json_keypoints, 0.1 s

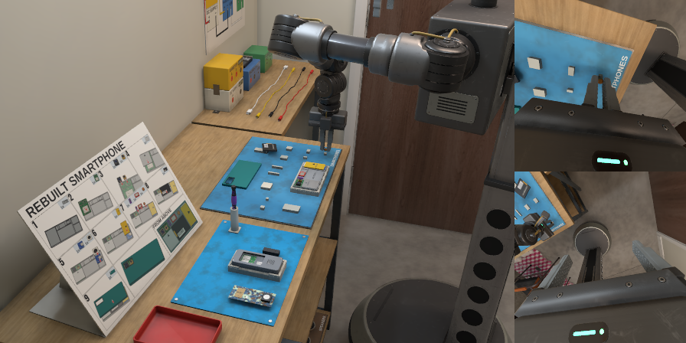R 376 -204 1234, 0 0 -100, 0 -100 0, 110. L 420 68 857, 0 0 -100, -97 -25 0, 10. Camera -197 1481 1644, 45 -74 -50, -85 -53 0
{"right": {"points": [375.8, -204.0, 1354.3, 375.7, -139.0, 1234.3, 375.7, -269.0, 1234.3]}, "left": {"points": [419.3, 67.7, 976.6, 405.3, 64.3, 856.5, 434.0, 71.5, 856.6]}}

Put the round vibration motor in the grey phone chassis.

{"right": {"points": [375.5, -203.9, 1354.4, 375.5, -138.9, 1234.4, 375.5, -268.9, 1234.4]}, "left": {"points": [419.1, 81.3, 990.2, 405.7, 78.1, 870.2, 433.0, 85.0, 870.3]}}
